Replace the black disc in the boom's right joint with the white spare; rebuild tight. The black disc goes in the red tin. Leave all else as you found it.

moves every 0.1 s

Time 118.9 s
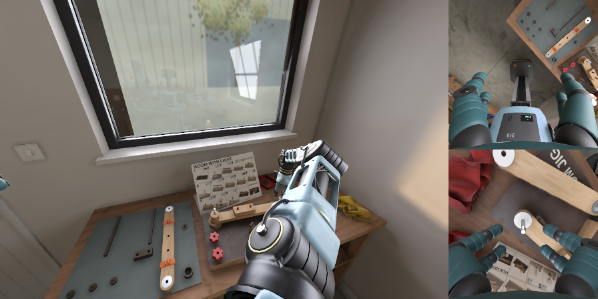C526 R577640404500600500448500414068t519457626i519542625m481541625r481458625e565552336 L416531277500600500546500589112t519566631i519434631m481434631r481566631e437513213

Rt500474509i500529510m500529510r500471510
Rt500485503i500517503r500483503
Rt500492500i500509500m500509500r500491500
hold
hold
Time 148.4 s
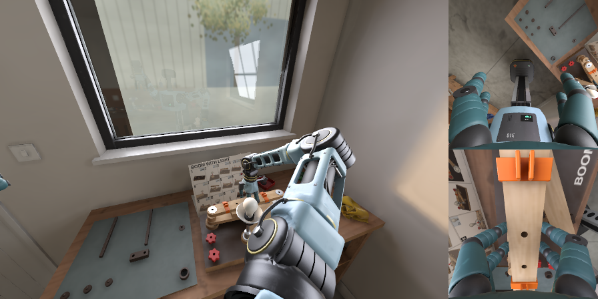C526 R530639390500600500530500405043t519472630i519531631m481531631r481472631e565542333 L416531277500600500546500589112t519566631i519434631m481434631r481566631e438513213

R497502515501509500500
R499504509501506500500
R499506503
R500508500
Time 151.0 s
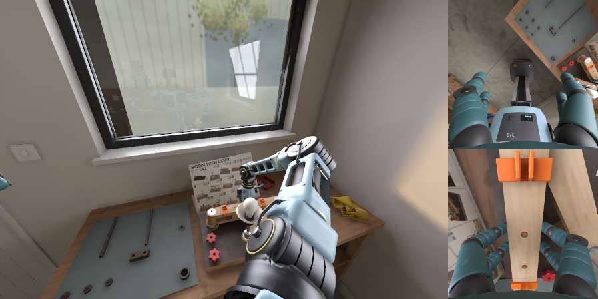C526 R530651393500600500524500403045t519471630i519533631m481533631r481471631e560550339 L416531277500600500546500589112t519566631i519434631m481434631r481566631e438513213

R501487498t500495500i500505500m500505500r500495500
R501475498t500482501i500516500m500517500r500481500
R500465499t500481501i500516500r500481500
R499463500500503500500t500487501i500511500m500511500r500486500
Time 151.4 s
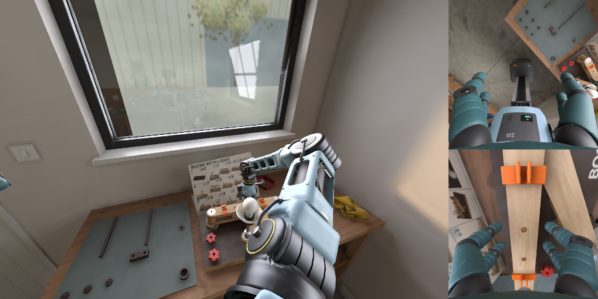C526 R530645393500600501524501403073t519456631i519545631m481545631r481457631e562547337 L416531277500600500546500589112t519566631i519434631m481434631r481566631e438513213

R499471501500517500500t500496500
R499480501500532500500r500499500
R500488501500544500500e500497499
R500490502500548500500
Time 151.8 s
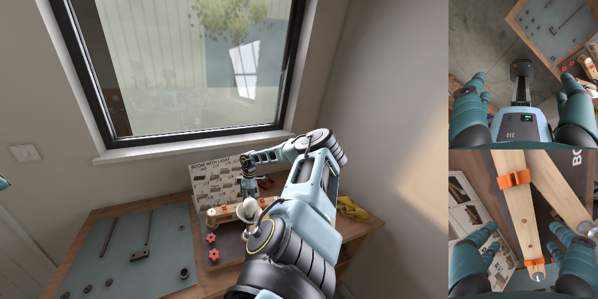C526 R530637394500600501494501400081t519452631i519549631m481549631r481452631e563543336 L416531277500600500546500589112t519566631i519434631m481434631r481566631e438513213

R499490502500550501500
R499490502500550501500
R499491502500550500500
R499491502500549500500
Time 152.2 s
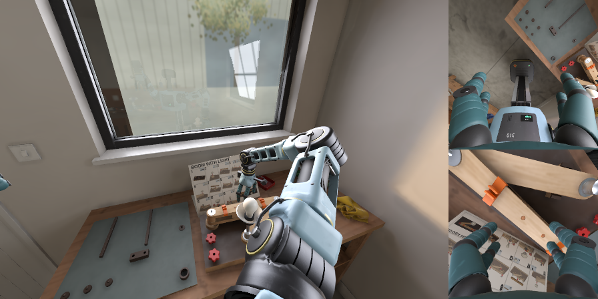C526 R529634395500600501440500420081t519452631i519549631m481549631r481452631e562542336 L416531277500600500546500589112t519566631i519434631m481434631r481566631e438513213

R499492502500544500500
R500493502500536500500e499501501
R501495501500523500500
R500497500
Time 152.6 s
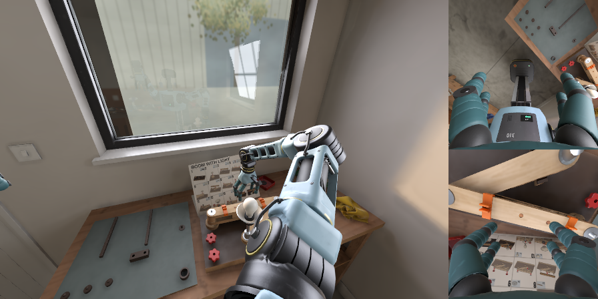C526 R529632396500600500411500454081t519452631i519549631m481549631r481452631e562541336 L416531277500600500546500589112t519566631i519434631m481434631r481566631e438513213

hold
R500499498
hold
hold
R485499494t500505500i500495500m500495500r500505500
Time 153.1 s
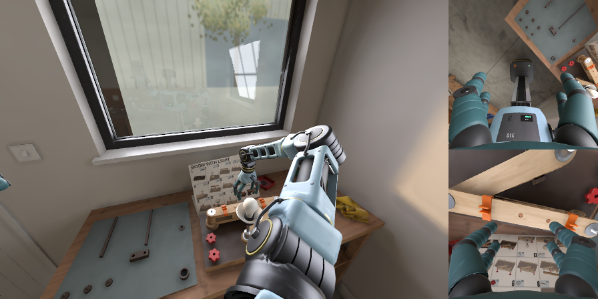C526 R529632396500600500410500456081t519452631i519549631m481549631r481452631e562542336 L416531277500600500546500589112t519566631i519434631m481434631r481566631e438513213

R467499490
R446499484500499500500m500495500r500505500
R433499480t500505500i500495500m500495500r500505500
R427500474500498501500t499500500i500499500m500499500r500501500
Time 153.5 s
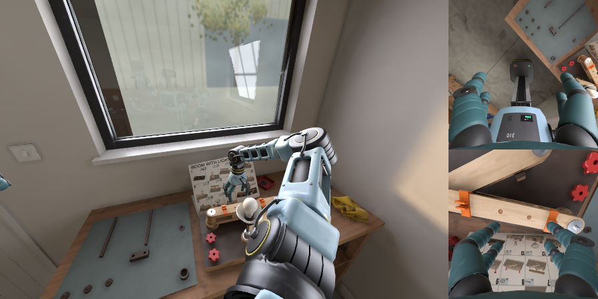C526 R514632392501600500410501456071t519457631i519544631m481544631r481457631e558545339 L416531277500600500546500589112t519566631i519434631m481434631r481566631e438513213

R429500466t500509499i500486499m500486499r500514499
R443501451500498501500t500502500i500497500m500497500r500502500
R459501437501498501500t500511499i500485499m500484499r500516499
R478502425t500498500i500503500m500504500r500496500
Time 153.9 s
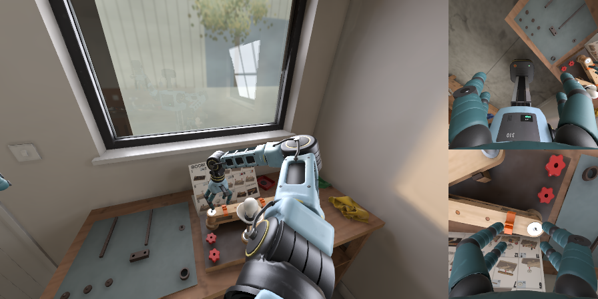C526 R493633378501600500411501454057t518463631i519536631m481536631r481464631e555550341 L416531277500600500546500589112t519566631i519434631m481434631r481566631e438513213

R491505419500498501500t500497500i500504500e508484492
R499514419
R502526425m500504500
R502544441498499500500
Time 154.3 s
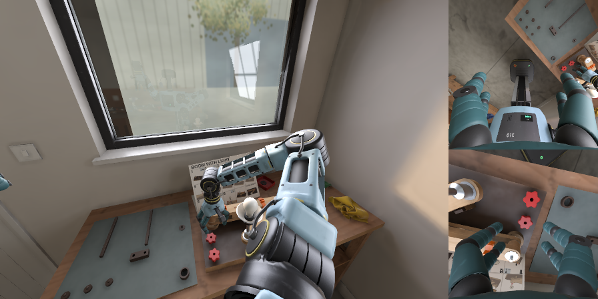C526 R491637353500600502412501453062t518460631i519539631m481540631r481461631e557545340 L416531277500600500546500589112t519566631i519434631m481434631r481566631e438513214

R502557459
R501556477
R501547488
R501529494
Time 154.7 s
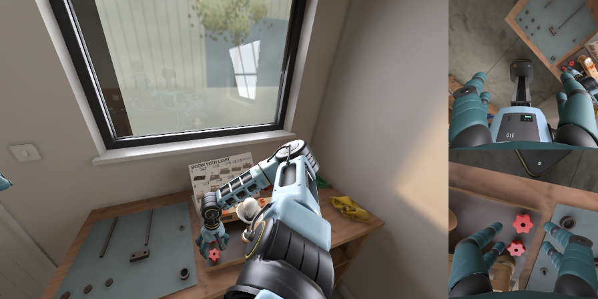C526 R491655342501600500412501452063t518460631i519540631m481540631r481460631e553556344 L416531277500600500546500589112t519566631i519434631m481434631r481566631e438513213

hold
hold
R501500499
hold
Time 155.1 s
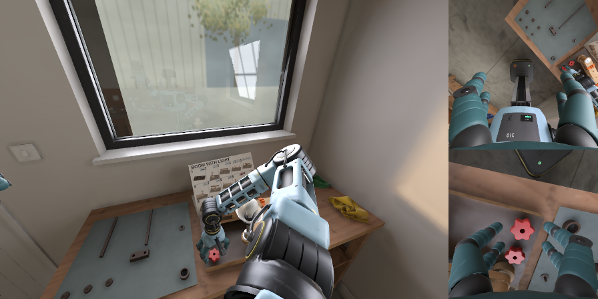C526 R491659342500600500412500452063t518460631i519540631m481540631r481460631e553558344 L416531277500600500546500589112t519566631i519434631m481434631r481566631e438513213

hold
hold
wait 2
R500499499
hold
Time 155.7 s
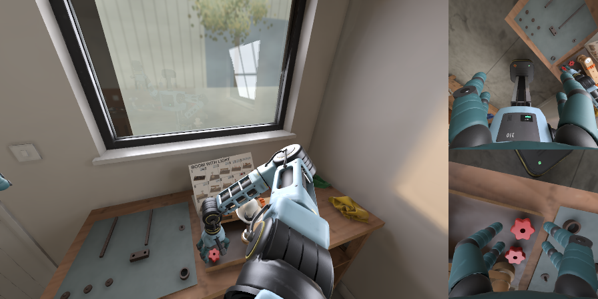C526 R491659342500600500412500452063t518460631i519540631m481540631r481460631e553558344 L416531277500600500546500589112t519566631i519434631m481434631r481566631e438513213

hold
R501504500t500505500i500495500m500495500r500505500
R501509500500501500500
R501513500t500505500i500495500m500495500r500505500
R500514500t500505500i500495500m500495500r500505500
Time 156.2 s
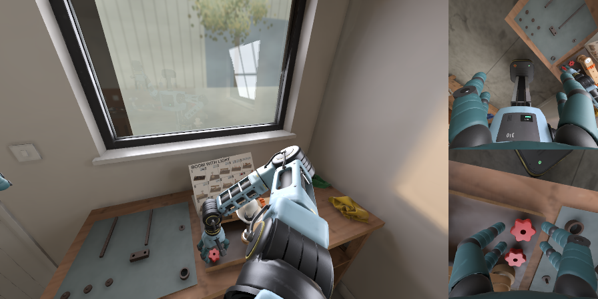C526 R491661342500600500412500453055t518465631i519535631m481536631r481464631e552560345 L416531277500600500546500589112t519566631i519434631m481434631r481566631e438513213

R500512500500501501500t500505500i500495500m500495500r500505500
R500510500t500505500i500495500m500495500r500505500
R500508499t500505500i500495500m500495500r500505500
R501507499t500505500i500495500m500495500r500505500
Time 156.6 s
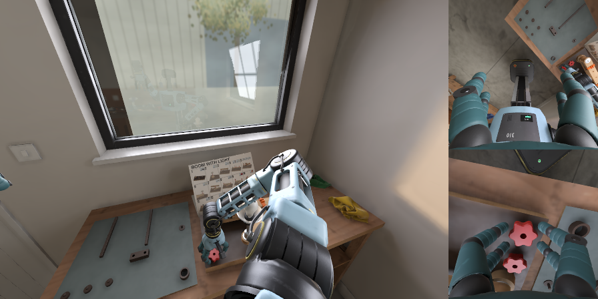C526 R491665343500600500412500453043t518471631i519530631m481531631r481469631e552563345 L416531277500600500546500589112t519566631i519434631m481434631r481566631e438513213

Rt500505500i500495500m500495500r500505500
R501502499t500505500i500495500m500495500r500505500
Rt500505500i500495500m500495500r500505500
Rt500505500i500495500m500495500r500505500
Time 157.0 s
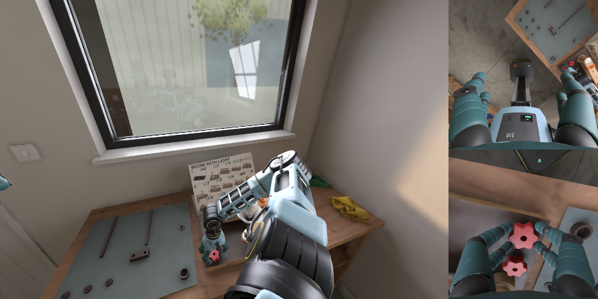C526 R491667343500600500412500453032t518477631i519525631m481525631r481475631e551564345 L416531277500600500546500589112t519566631i519434631m481434631r481566631e438513213

Rt500505500i500495500m500495500r500505500
Rt501500500i500499500m500495500r500505500
Rt500499500m500499500r500505500
R500497499t500503499i500495499m500496499r500503499
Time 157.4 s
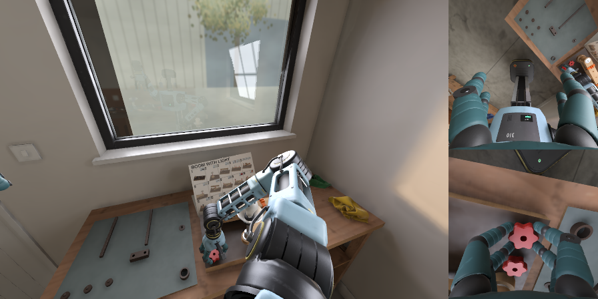C526 R491667343500600500412500453029t519478631i519523632m481522631r481478631e551564345 L416531277500600500546500589112t519566631i519434631m481434631r481566631e438513213

R500487498t500508498i500489497m500491497r500509497
R500473498t500511497i500485495m500485495r500513495
R500456498t500509497i500485495
R500443499
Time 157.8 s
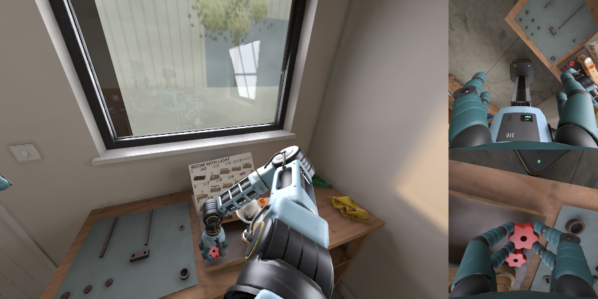C526 R491659343499600500412500453026t519480631i519522631m481521631r481480631e553558344 L416531277500600500546500589112t519566631i519434631m481434631r481566631e438513213

R500436502
R499436506500497499500
R496451513500484499500
R493469519500468499500
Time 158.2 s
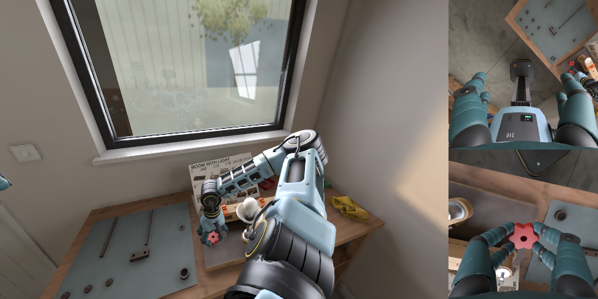C526 R490639345500600501414500449026t519480631i519522631m481521631r481480631e556545340 L416531277500600500546500589112t519566631i519434631m481434631r481566631e438513214

R491486527499456500500
R489495532499450500500
R489499535500449500500
R489500535501448500500
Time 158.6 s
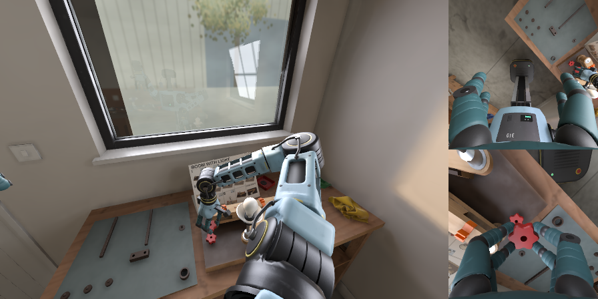C526 R487636355500600499453499412026t519480631i519522631m481521631r481480631e555549342 L416531277500600500546500589112t519566631i519434631m481434631r481566631e438513213

R489500536501448501500
R489501536501448500500
R488501536501449500500
R488501535501450500500
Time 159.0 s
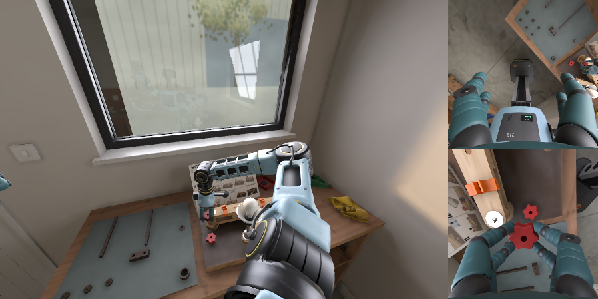C526 R483636368500600499511499401026t519480631i519522631m481521631r481480631e552557345 L416531277500600500546500589112t519566631i519434631m481434631r481566631e438513213

R490501530501456500500
R492501524501464501500
R495500515501477501500
hold
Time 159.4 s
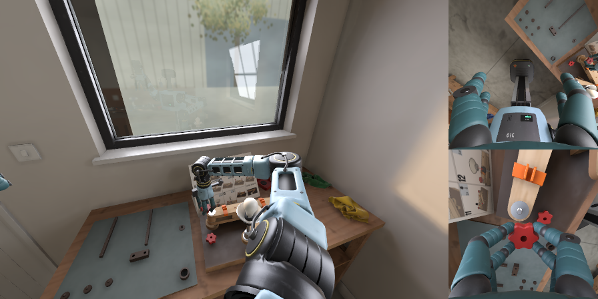C526 R480637377500600499553499415026t519480631i519522631m481521631r481480631e548565346 L416531277500600500546500589112t519566631i519434631m481434631r481566631e438513213

R500499501
hold
R501499499501500500500
hold
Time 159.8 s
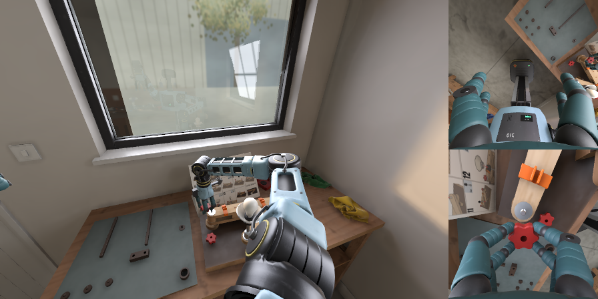C526 R480637378500600500556500417026t519480631i519522631m481521631r481480631e548565346 L416531277500600500546500589112t519566631i519434631m481434631r481566631e438513213

R504499501
R511500506
R516500509
R518501511
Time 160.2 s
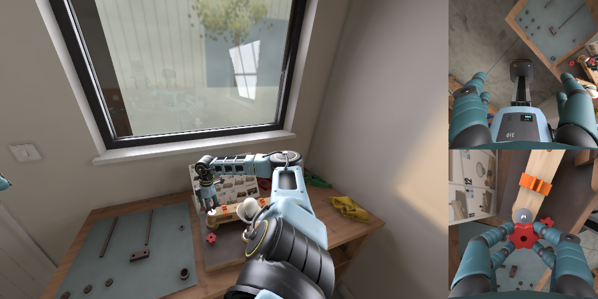C526 R483637380500600500556500417026t519480631i519522631m481521631r481480631e549563346 L416531277500600500546500589112t519566631i519434631m481434631r481566631e438513213

R515502509
R509506505
R504509501
R501511499
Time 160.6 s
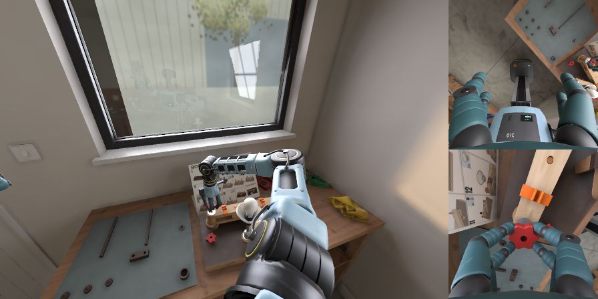C526 R486640382500600500556500417026t519480631i519522631m481521631r481480631e550562345 L416531277500600500546500589112t519566631i519434631m481434631r481566631e438513213

R501509498
R501505498
hold
hold
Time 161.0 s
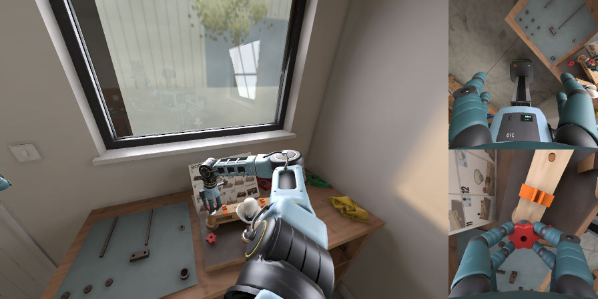C526 R486642382500600500556500417026t519480631i519522631m481521631r481480631e550563345 L416531277500600500546500589112t519566631i519434631m481434631r481566631e438513213

hold
R500501499
R500503499500502500500
R500503499500511500500
R501502499500523500500
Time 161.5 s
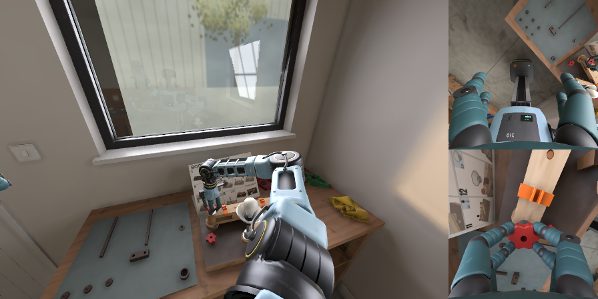C526 R486643382500600500550500413026t519480631i519522631m481521631r481480631e549564346 L416531277500600500546500589112t519566631i519434631m481434631r481566631e438513213

R501500499500541500500
R501499499500555500500
R500499499500564500500
R500499499500567500500
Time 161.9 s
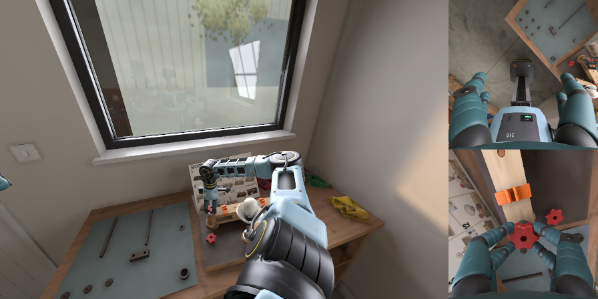C526 R486643382500600500490500401026t519480631i519522631m481521631r481480631e549564346 L416531277500600500546500589112t519566631i519434631m481434631r481566631e438513213

R500499499500568500500
R500499498500569500500
R500498498500569500500
R500498498500567500500
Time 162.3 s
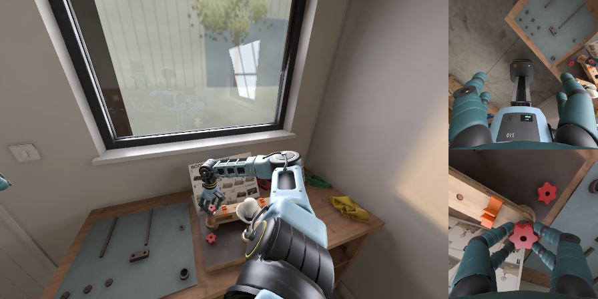C526 R486643382500600500421500438026t519480631i519521631m481521631r481479631e549564345 L416531277500600500546500589112t519566631i519434631m481434631r481566631e438513213

R500498498500558500500
R500498498500545500500
R500498498500528500500
hold
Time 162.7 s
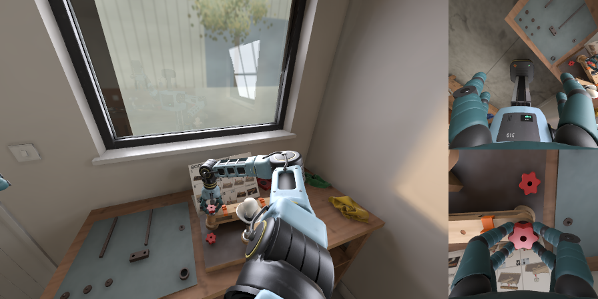C526 R486643382500600500402500481026t519479631i519521631m481521631r481479631e549564345 L416531277500600500546500589112t519566631i519434631m481434631r481566631e438513213

hold
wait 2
R499499499t500507498i500490496m500491497r500509497
R499497498t500502499i500496499m500497499r500503499
R500487498t500499500i500501500m500501500r500499500
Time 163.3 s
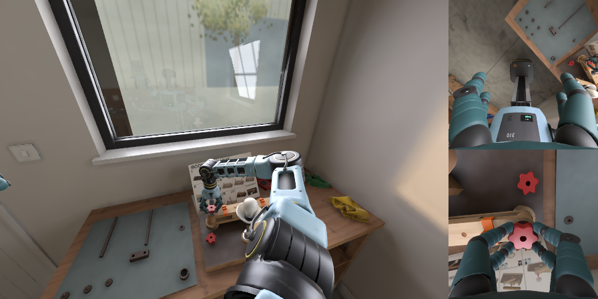C526 R486643382500600500401500485026t519479631i519521631m481521631r481478631e549564345 L416531277500600500546500589112t519566631i519434631m481434631r481566631e438513213

R500476495500498500500t500497500i500503500m500503500r500497500
R500472481501492500500t500496500i500505500m500505500r500496500
R501480463501483500500t500484500i500516500m500517500r500484500e512475494
R503499448500475500500t500484500i500516500m500517500r500484500
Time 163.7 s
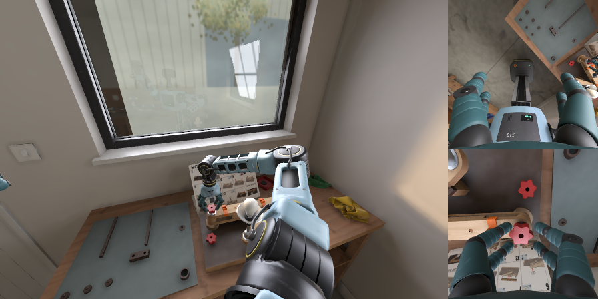C526 R486636377500600501403500477039t519472631i519527631m481527631r481473631e552557344 L416531277500600500546500589112t519566631i519434631m481434631r481566631e438513213

R504519442499471500500
R503541453499478499500
R502555469
R501555484499495500500
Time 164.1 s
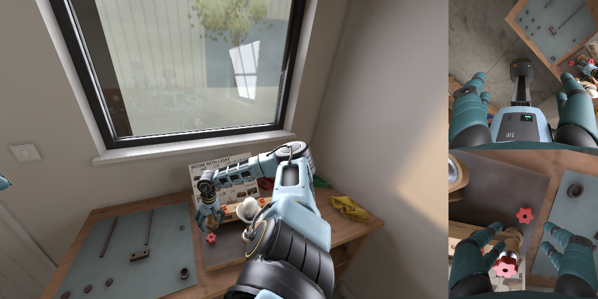C526 R486646362500600501412501453063t519460631i519539631m481540631r481461631e552557345 L416531277500600500546500589112t519566631i519434631m481434631r481566631e438513214

R501545492
R501527496
hold
hold
